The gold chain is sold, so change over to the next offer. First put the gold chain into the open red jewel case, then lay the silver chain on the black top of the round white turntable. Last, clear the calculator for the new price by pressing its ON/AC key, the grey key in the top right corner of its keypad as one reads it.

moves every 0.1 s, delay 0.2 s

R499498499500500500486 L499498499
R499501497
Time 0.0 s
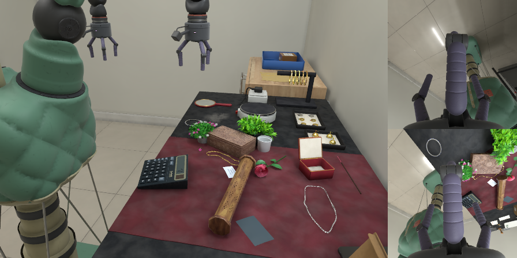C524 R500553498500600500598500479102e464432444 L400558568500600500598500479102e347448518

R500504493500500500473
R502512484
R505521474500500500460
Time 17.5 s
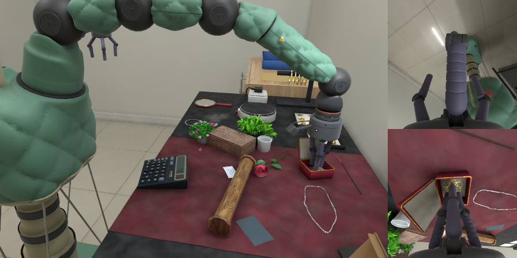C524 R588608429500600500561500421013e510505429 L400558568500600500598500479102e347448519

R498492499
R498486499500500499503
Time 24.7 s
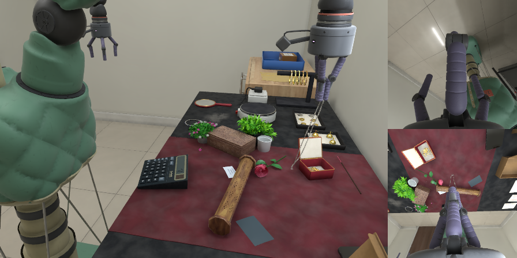C524 R567545402503600502530501405002e486449418 L400558568500600500598500479102e347448519

R497482559501500499500
R497490565501500499500
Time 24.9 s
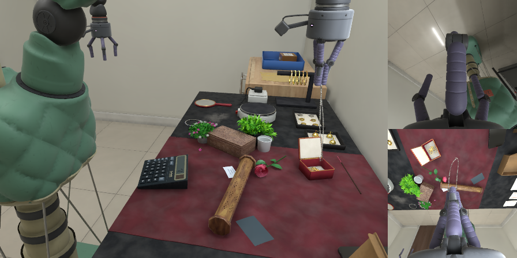C524 R567538408503600502530501405002e484446420 L400558568500600500598500479102e347448519

R497495570502500499500
R497497572
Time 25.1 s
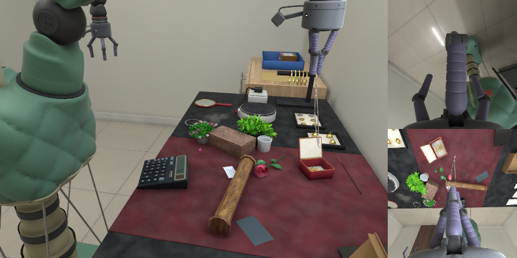C524 R567535417504600502530501405002e482444423 L400558568500600500598500479102e347448519

R498497573502500498500
R497498573
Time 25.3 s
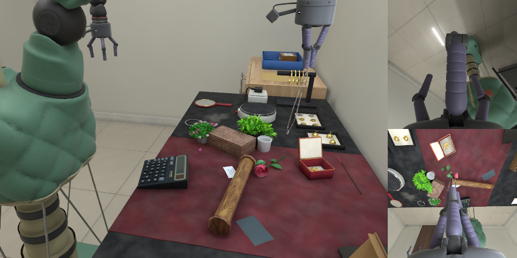C524 R567534428505600503530501405002e482443427 L400558568500600500598500479102e347448519

R497498573
R497498573501500499500
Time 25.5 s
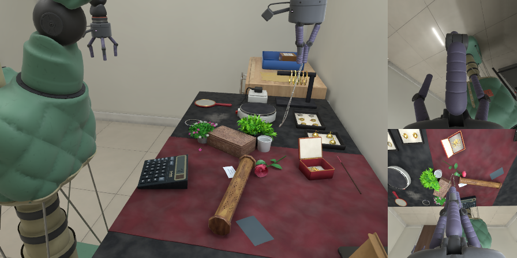C524 R567534441505600504530502405002e482443430 L400558568500600500598500479102e347448519

R497498573502500498500
R497499573
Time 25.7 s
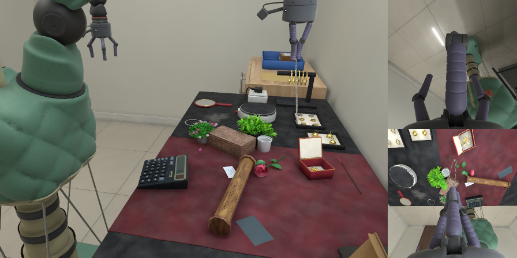C524 R567534453506600504530502405002e482443434 L400558568500600500598500479102e347448519

R497498573
R497498573
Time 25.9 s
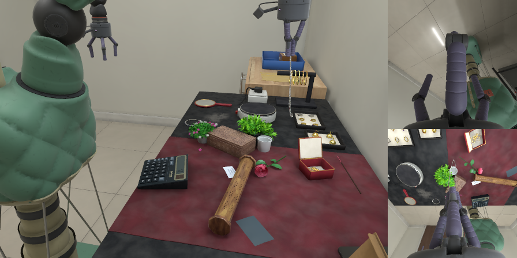C524 R567534465507600504530502405002e483444438 L400558568500600500598500479102e347448519

R497498573501499499500
R497498573502500498500
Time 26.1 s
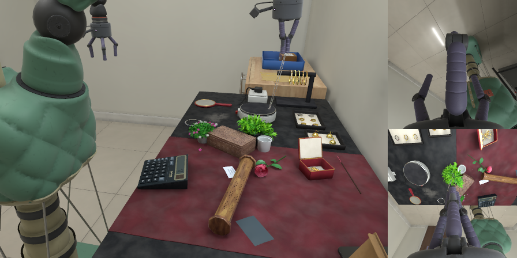C524 R567534477507600505530503405002e484446443 L400558568500600500598500479102e347448519

R497498573
R497498572502500498500
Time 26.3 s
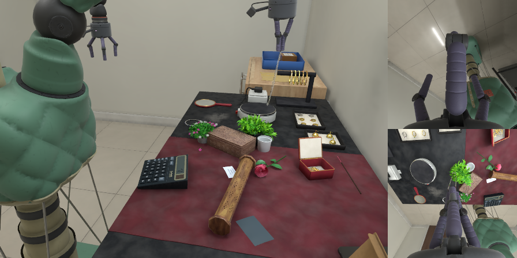C524 R567534489507600505530503405002e486449448 L400558568500600500598500479102e347448519

R497503569
R498508564
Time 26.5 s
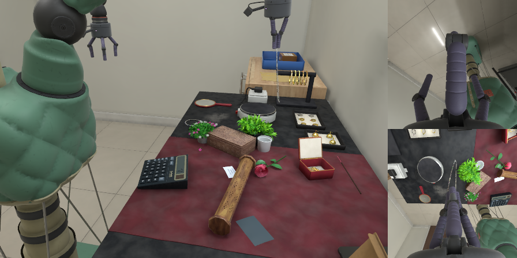C524 R567534501509599506530503405002e487452454 L400558568500600500598500479102e347448518

R497517556501500499500
R497525548
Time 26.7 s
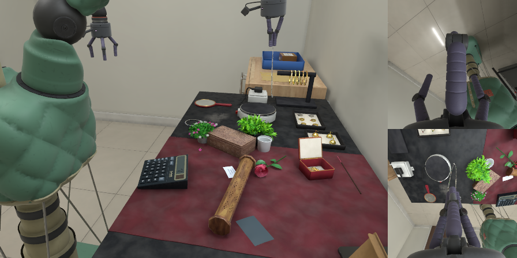C524 R567534513509599507531503405002e489457461 L400558568500600500598500479102e347448518

R498534539
R498542531501500499500
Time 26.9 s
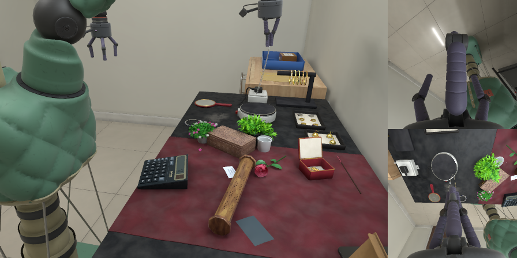C524 R566537523509599507531504405002e490463468 L400558568500600500598500479102e347448518

R498551522
R498557515
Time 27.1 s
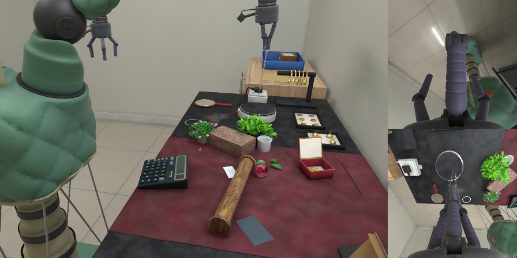C524 R566542531510599507531504405002e491469473 L400558568500600500598500479102e347448518

R498560510
R499560507e507534510
